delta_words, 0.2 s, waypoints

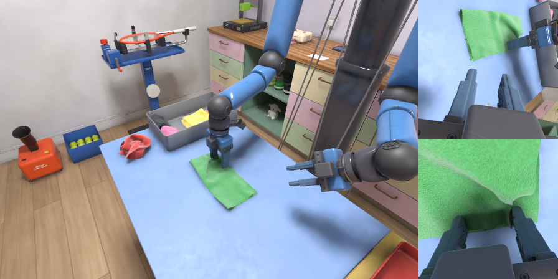R 20 589 633, 0 100 0, -56 0 83, 60. L 213 460 422, -67 61 42, -6 -60 79, 30. Base. Camera 607, -2 62 79, 100 3 0

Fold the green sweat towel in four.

R down 2 B500500500
